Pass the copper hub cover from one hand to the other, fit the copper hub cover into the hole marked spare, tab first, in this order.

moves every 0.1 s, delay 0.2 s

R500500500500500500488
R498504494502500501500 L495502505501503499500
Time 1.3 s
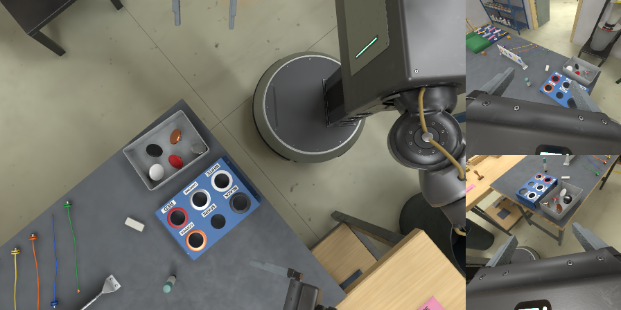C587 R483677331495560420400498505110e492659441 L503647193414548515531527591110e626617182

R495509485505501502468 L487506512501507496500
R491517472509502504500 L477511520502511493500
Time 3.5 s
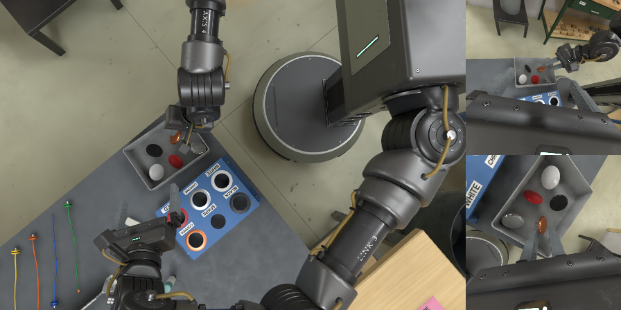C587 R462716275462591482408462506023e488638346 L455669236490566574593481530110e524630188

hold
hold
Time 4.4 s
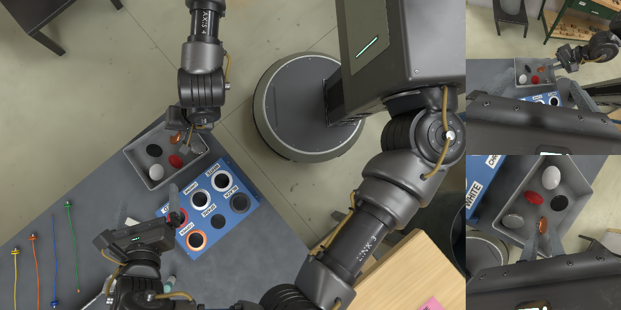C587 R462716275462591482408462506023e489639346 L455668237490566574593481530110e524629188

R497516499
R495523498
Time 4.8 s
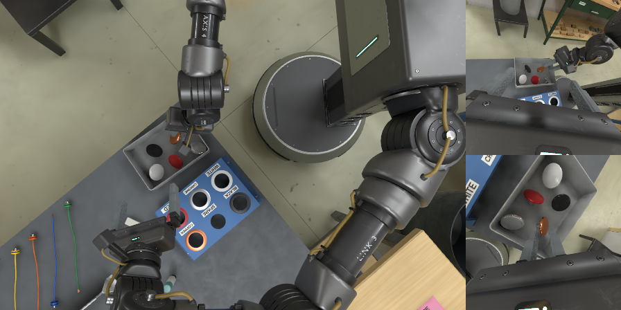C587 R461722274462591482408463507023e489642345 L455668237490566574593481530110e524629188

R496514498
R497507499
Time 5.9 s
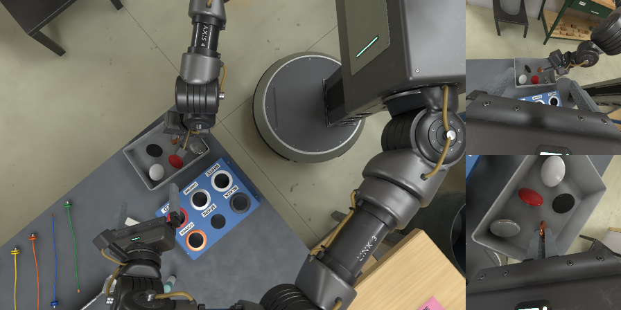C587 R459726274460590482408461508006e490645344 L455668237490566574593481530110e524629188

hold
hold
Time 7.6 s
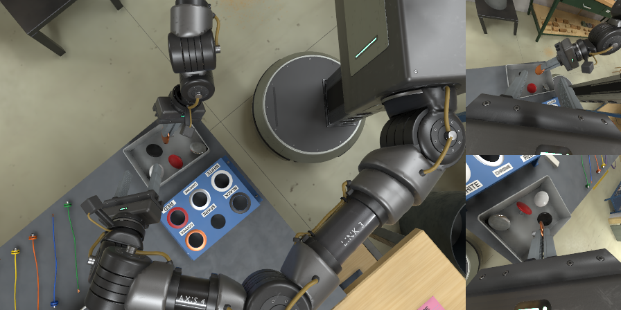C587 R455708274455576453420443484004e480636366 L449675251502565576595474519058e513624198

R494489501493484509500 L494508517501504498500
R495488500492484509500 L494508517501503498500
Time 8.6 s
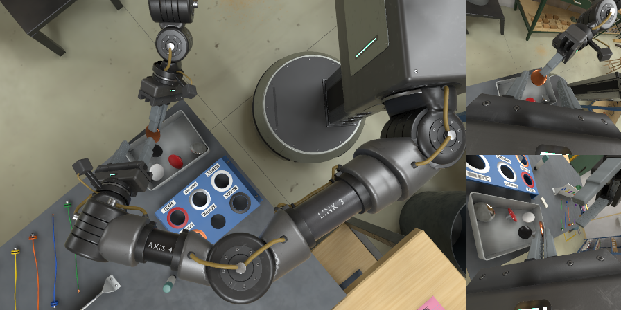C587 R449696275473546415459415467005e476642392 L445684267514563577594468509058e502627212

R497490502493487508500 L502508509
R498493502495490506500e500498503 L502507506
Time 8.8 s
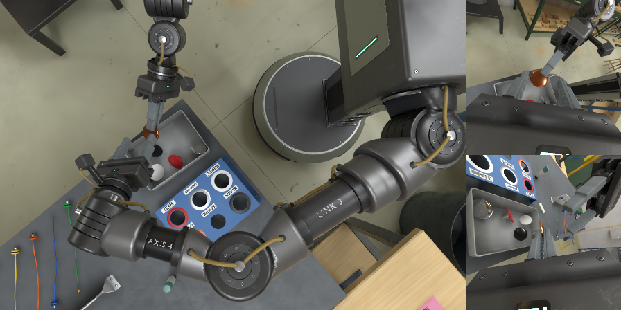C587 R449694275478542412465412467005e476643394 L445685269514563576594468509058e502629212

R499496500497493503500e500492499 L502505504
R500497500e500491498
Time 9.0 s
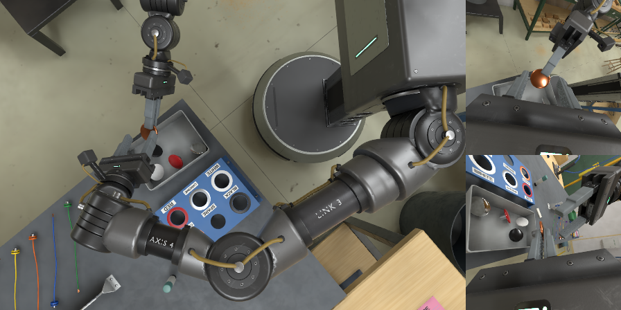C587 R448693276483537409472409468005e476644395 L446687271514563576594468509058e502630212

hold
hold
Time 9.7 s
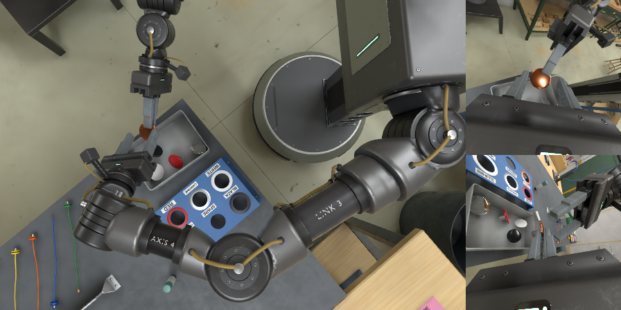C587 R448692276485536408473409469005e476641395 L446688271514563577594468509058e502631212

L500500500
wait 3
L500505503501506501500
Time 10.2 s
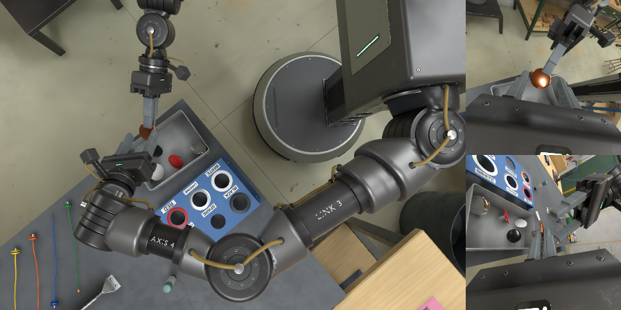C587 R448692276485536408473409469005e476641395 L446688271514563577594468509058e502630212

L501510507503510503500
L501512509502509503500
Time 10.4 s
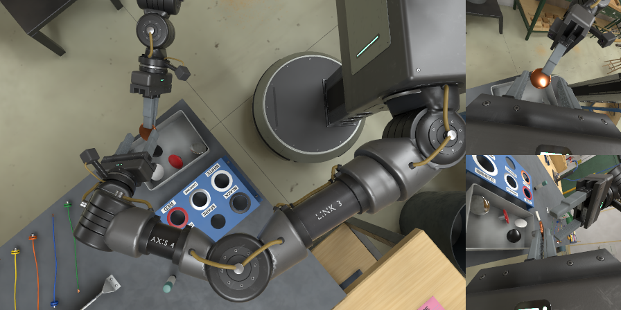C587 R448692275485536408473409469005e476641395 L446688271515563577595469507058e501630213

L502511508
R500499499500500501500 L502507505
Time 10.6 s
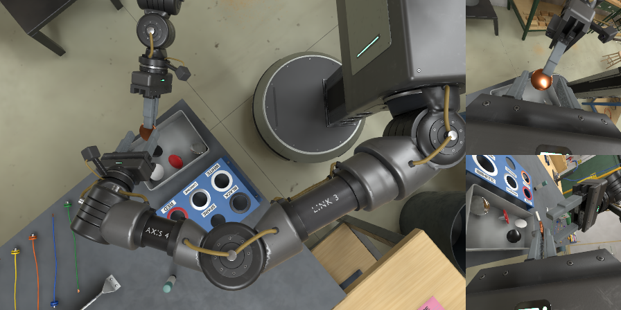C587 R448692276485536408473409469005e476641395 L446691273519562576596471499058e499631217

R501499499
L501500501
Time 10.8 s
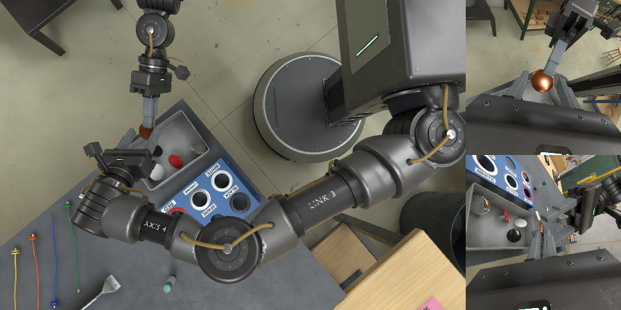C587 R448692276485536408473409469005e476641395 L446692274520562576596471499058e498632217

hold
hold
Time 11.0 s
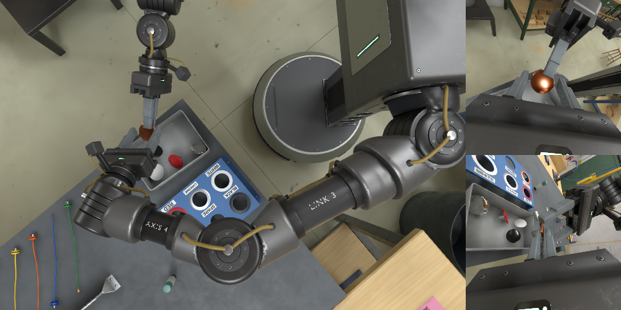C587 R448692275485536408474409469005e476641395 L447692274519562576596471499058e499632217

L500500500500500500460
L500500500500500500460
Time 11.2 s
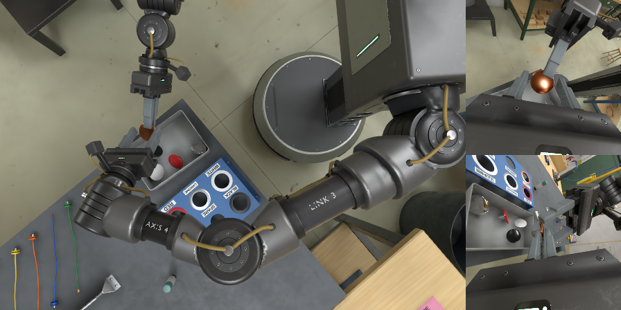C587 R448692276485536408474409469005e476641395 L447693274519562576596471499058e499632216

L500500500500500500460
L500500500500500500490
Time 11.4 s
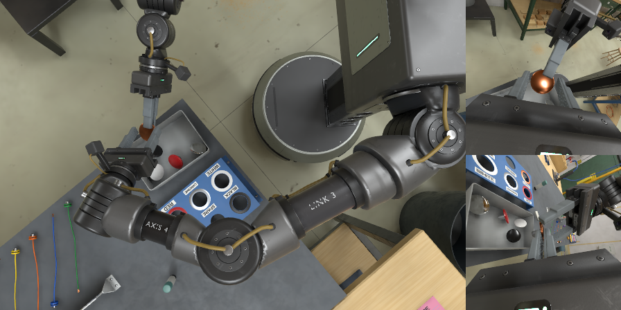C587 R448692275484536408474409469005e476641395 L447693274520562576596471499046e499632217

L500500500500500500490
L500500500500500500490
hold
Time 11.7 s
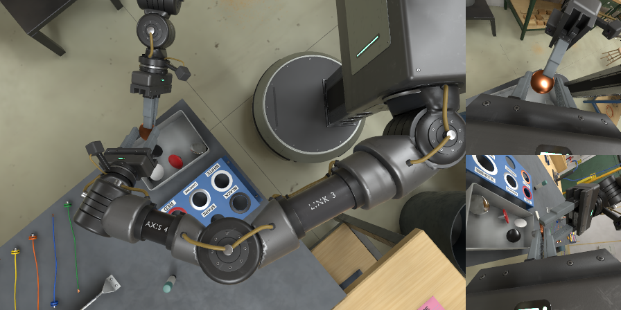C587 R448692275484536408474409469005e476641395 L447693274520562576596471499046e499632217

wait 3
R500500500500500500512
hold
hold
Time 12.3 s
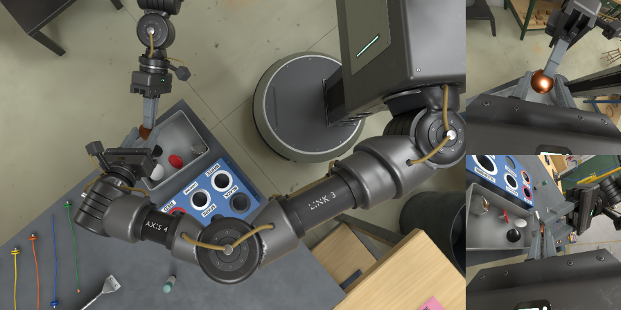C587 R448692275484536408474409469006e476641395 L447693274520562576596471499046e498632217

hold
R501497506
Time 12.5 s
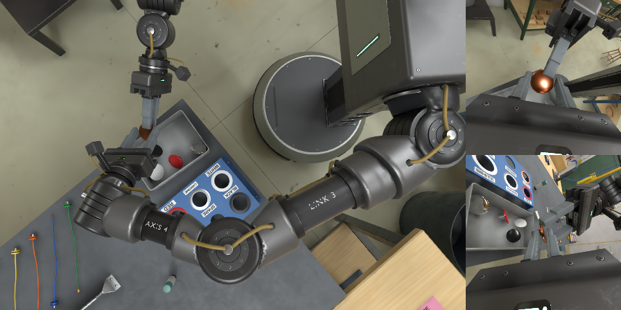C587 R448692275484536408474409469017e476641394 L446693274520562576596471499046e498632217

R503493517
R506488531500500500540 L504501496499498500500
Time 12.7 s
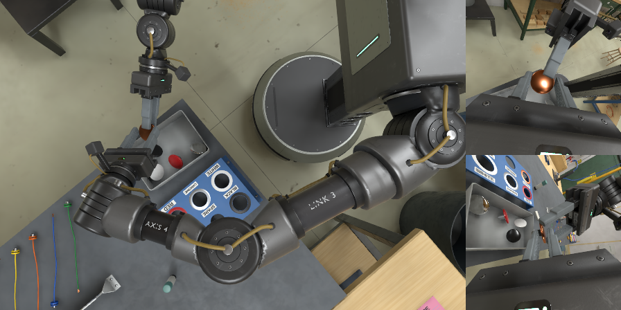C587 R448692276485536408474409469017e476641395 L446693274520562576596471499046e498632217

R511484544500500500540 L510504487497494501500
R514483547500500500540 L518508475494489501500
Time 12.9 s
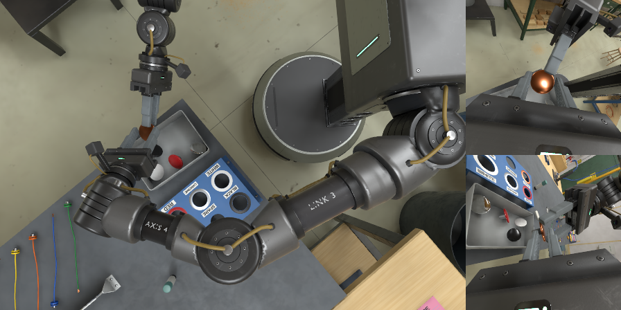C587 R449691279484536408474409469017e477639401 L446693274519562576596471499046e499632216

R514484542500500500540 L525511465493485502500
R511489528500499500540 L528512459491483502500
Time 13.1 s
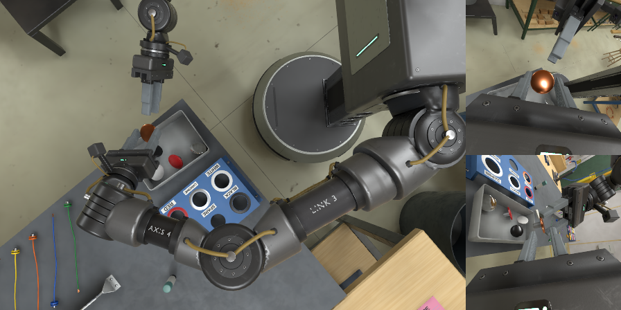C587 R451687291484536408474409469050e478636410 L450695270514565575596472507046e504634207

R505494514500499500540 L529514457491482502500
R502499503500499499532 L529514458491482502500
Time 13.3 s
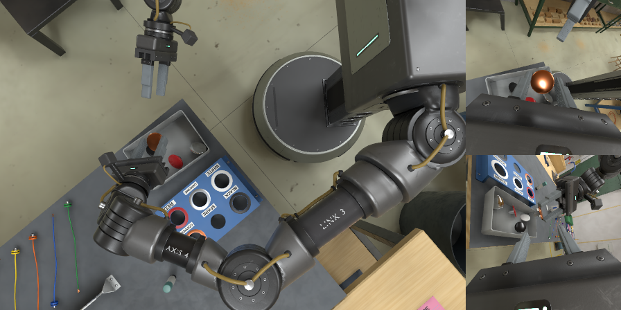C587 R454684297484536408474409469078e480634417 L455697262504569572595474519046e514637196

L528514459491482502500
R500500500500500500500 L529513458491482502500
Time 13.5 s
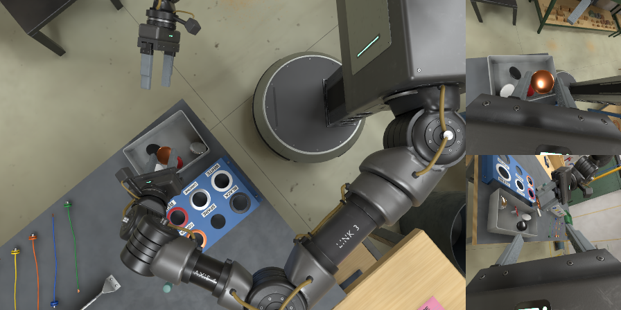C587 R454684298485536408474409469107e480633418 L461700254494574568592477532046e524639187

L530513458490482502500
L530513458490482502500
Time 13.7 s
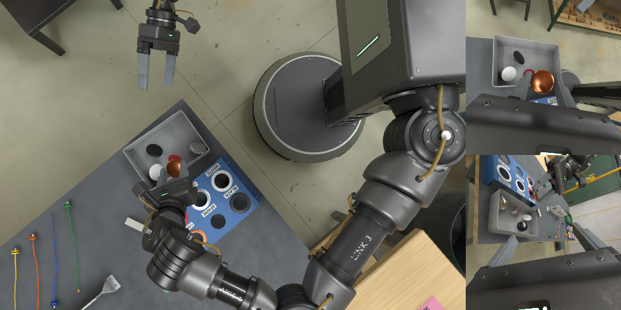C587 R454684298485536408473409469110e480633418 L465702248487577563588480542046e535640180

L529513457490482502500
L529513457491483502500
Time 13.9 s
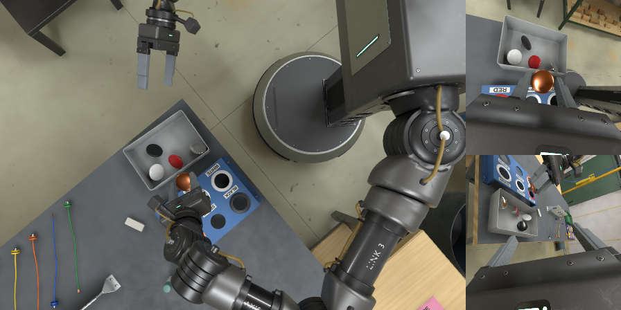C587 R454684298485536408474409469110e480633418 L472705237477581554581486557046e545640175

L530513457491483502500
L527515461492484502500
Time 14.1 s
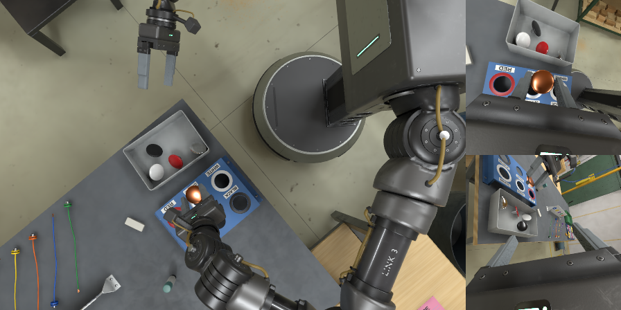C587 R454684298485536408474409469110e480633418 L476707231471583547576490565046e555640172

L524520467493486501500
L516525478495490501500
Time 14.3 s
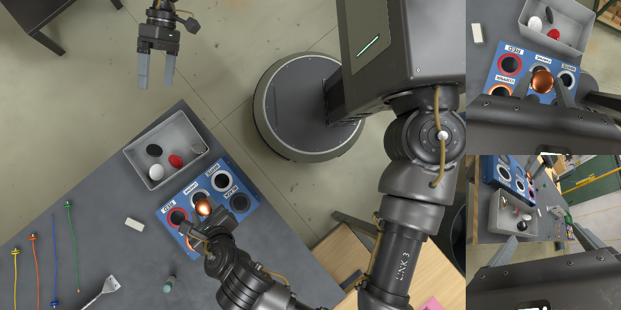C587 R454684298485536408474409469110e480633418 L483710221464586537566496575046e564640170

L508527489
L502523497
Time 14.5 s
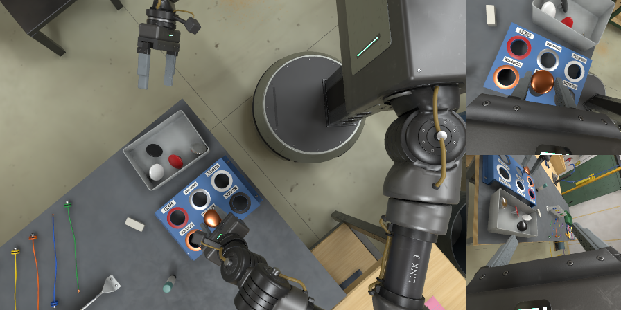C587 R454684298485536408474409469110e480633418 L487715216460587531560499580046e569641169

L500516499
L500508500
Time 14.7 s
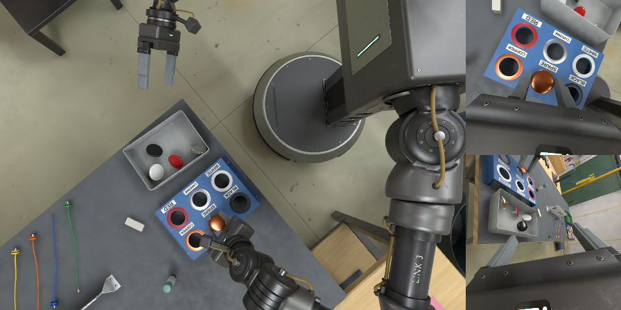C587 R454684298485536408474409469110e480633418 L488719215460587529559500581046e569642169

hold
hold
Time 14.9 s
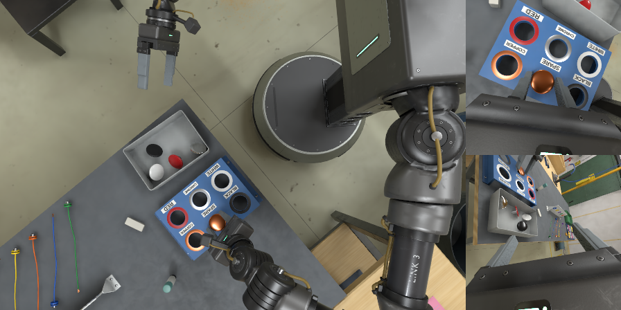C587 R454684298485536408474409469110e480633418 L487722215460587530559500581046e568642169

L500500500
hold
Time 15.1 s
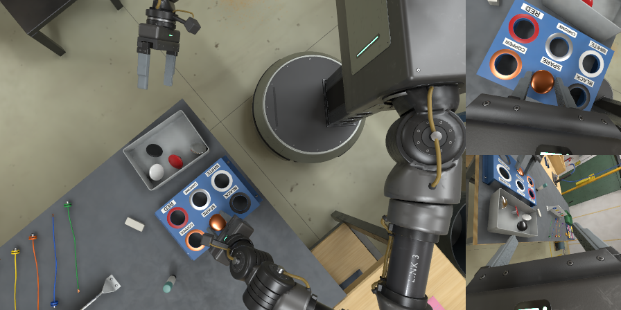C587 R454684298485536408474409469110e480633418 L488722215460587530559500581046e568642169

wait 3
R499501501
hold
hold
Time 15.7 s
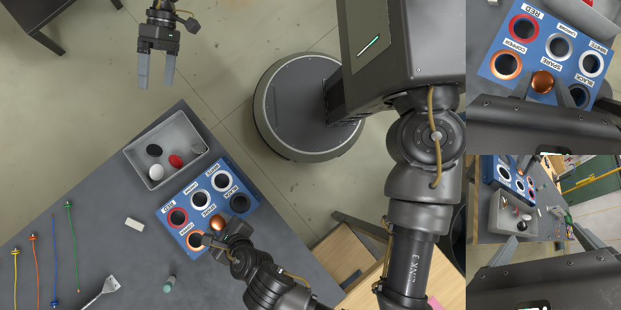C587 R454684298485536408474409469110e480633418 L487722215460587530559500581046e568642169

hold
L500500501500500500512
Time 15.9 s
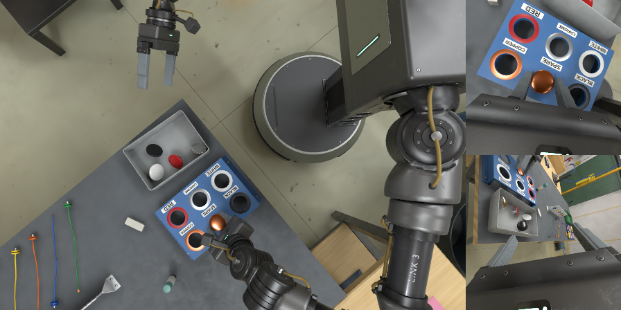C587 R454684298485536408474409469110e480634418 L487722215460587530559500581046e568642169

hold
hold
hold
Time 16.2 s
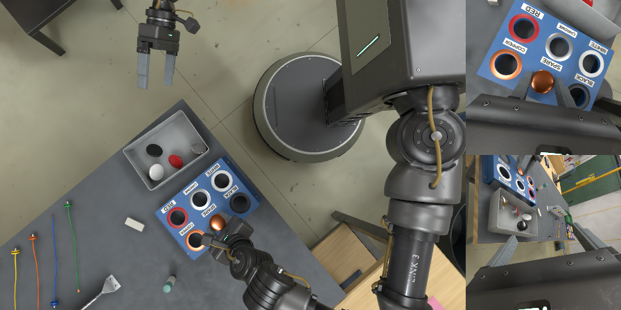C587 R454684298485536408474409469110e480634418 L487722215460587530559500581053e568642169

L500499500
L500492499
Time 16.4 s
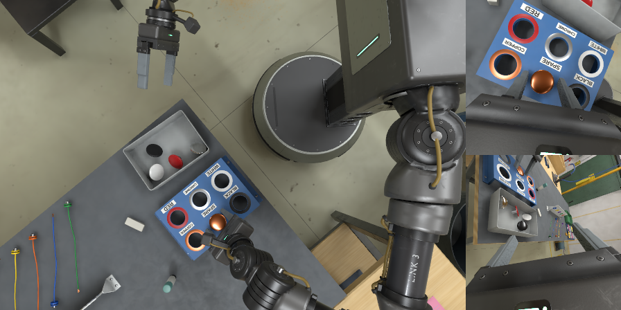C587 R454684298485536408474409469110e480634418 L487722215460587530559500581058e568642169

L501482499500500500522
L504469497
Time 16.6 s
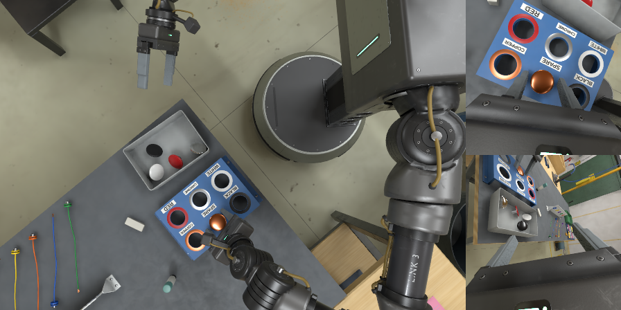C587 R454684298485536408474409469110e480634418 L487721215460587530559500581058e569642169

L508460495500500500535
L511455492
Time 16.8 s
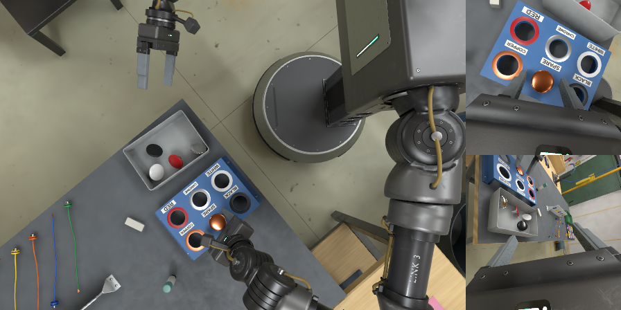C587 R454684298485536408474409469110e480634418 L488716214460587530559500581080e570641169

L513456491500500500516
L512461492
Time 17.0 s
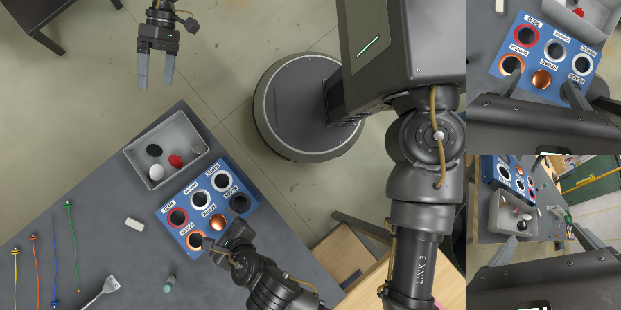C587 R454684298485536408474409469110e480634418 L489709213460587529559500581102e574639168

L509470494
L505482497
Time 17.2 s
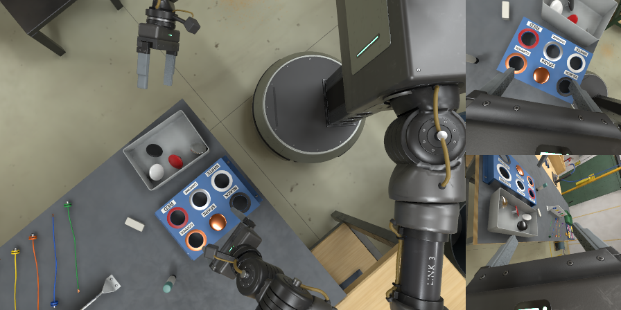C587 R454684298485536408474409469110e480634418 L492701211459587529559500581110e578637168

L502492499
hold
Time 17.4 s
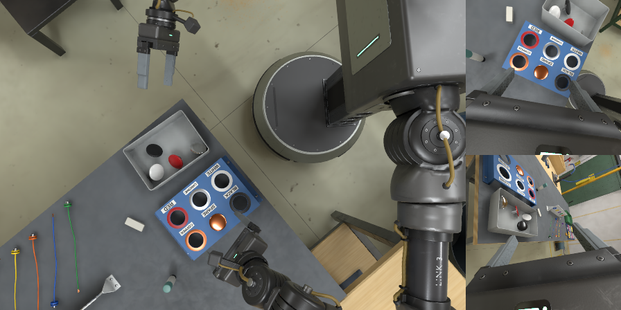C587 R454684298485536408474409469110e480634418 L494695210459587529559500581110e579636168

hold
hold
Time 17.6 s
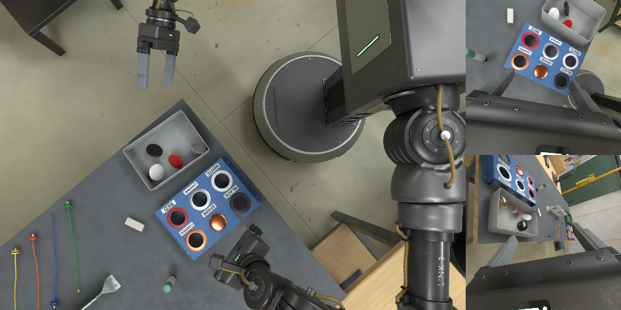C587 R454684298485536408474409469110e480634418 L494694210460587529559500581110e579636168

hold
hold
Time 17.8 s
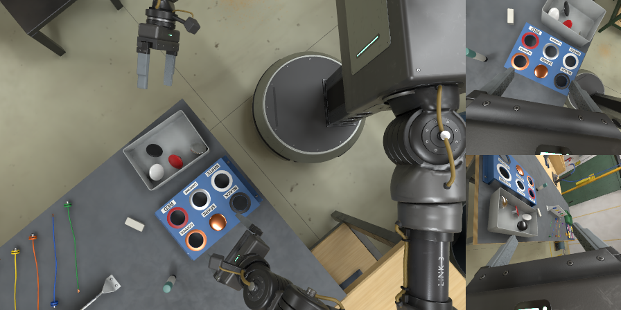C587 R454684298485536408474409469110e480634418 L494694210460587529559500581110e579636168

hold
hold
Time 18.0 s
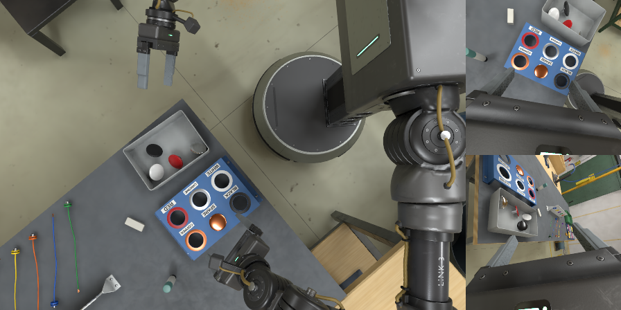C587 R454684298485536408474409469110e480634418 L494694210460587529559500581110e579636168

hold
hold
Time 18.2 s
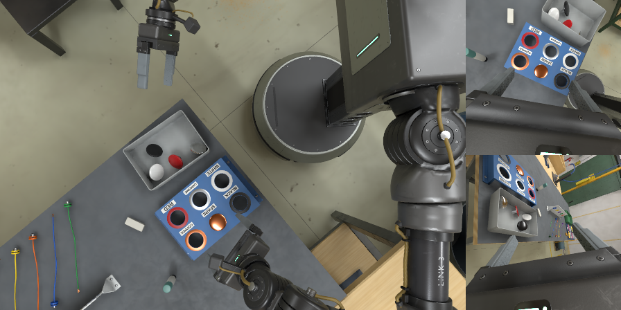C587 R454684298485536408474409469110e480634418 L494694210460587529559500581110e579636168

hold
hold
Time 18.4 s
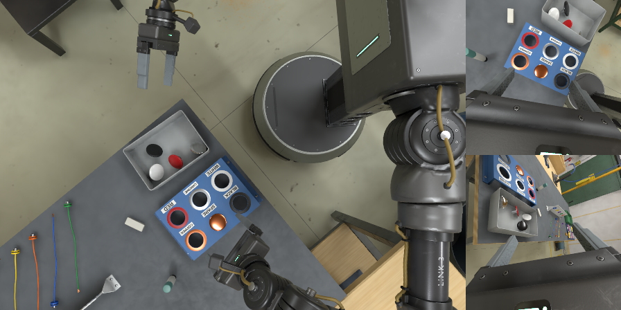C587 R454684298485536408474409469110e480634418 L494694210460587529559500581110e579636168

done
